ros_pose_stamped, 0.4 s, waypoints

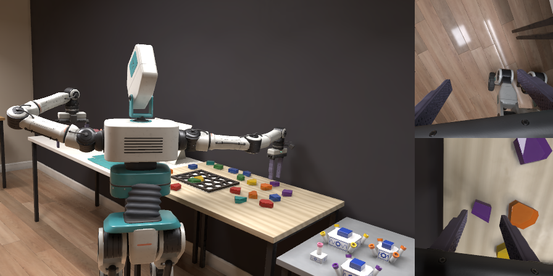R 206 -785 57, 0 2 -100, -47 88 2, 63. L 320 320 227, 0 0 -100, 24 -97 0, 128. Base. Camera -1645 178 656, 94 -28 -19, -27 -96 5
right_pose: {position: {x: 0.2059, y: -0.7850, z: 0.0571}, orientation: {x: -0.241, y: 0.970, z: 0.009, w: 0.003}}
right_gripper: {position: 0.0633}
left_pose: {position: {x: 0.3201, y: 0.3196, z: 0.2270}, orientation: {x: 0.993, y: 0.122, z: 0.002, w: 0.001}}
left_gripper: {position: 0.1280}
base: {forward: 0.0000, left: 0.0000, turn_left: 0.000}

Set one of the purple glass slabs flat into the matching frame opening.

right_pose: {position: {x: 0.2061, y: -0.7923, z: 0.0492}, orientation: {x: -0.232, y: 0.973, z: 0.002, w: -0.001}}
left_pose: {position: {x: 0.3197, y: 0.3198, z: 0.2270}, orientation: {x: 0.993, y: 0.122, z: 0.001, w: 0.001}}
base: {forward: -0.0001, left: 0.0000, turn_left: 0.000}
